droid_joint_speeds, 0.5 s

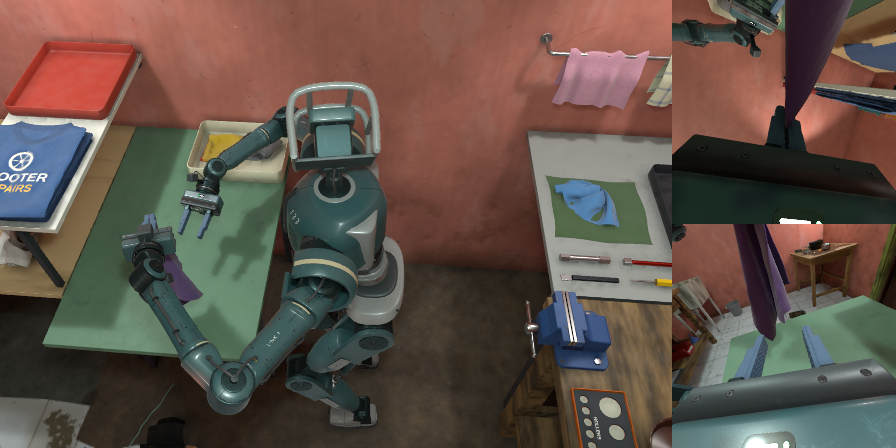R joints 52 52 -65 111 125 -30 -61, 448 -32 972, 18 96 -23, 98 -18 0, 49. L joints 108 64 -91 111 145 -35 137, 468 102 1194, 30 -92 -26, 95 31 1, 2. Torso joints 363. Base. Camera -60 918 2274, 6 -61 -79, -100 -8 -1

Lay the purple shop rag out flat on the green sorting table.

[0.08, -0.47, 0.09, -0.55, 0.18, -0.60, -0.33, 0.61, 0.00, 0.00, 0.00, 0.00, 0.00, 0.00, 0.00, 0.97, 0.000, 0.000, 0.000, 0.000]
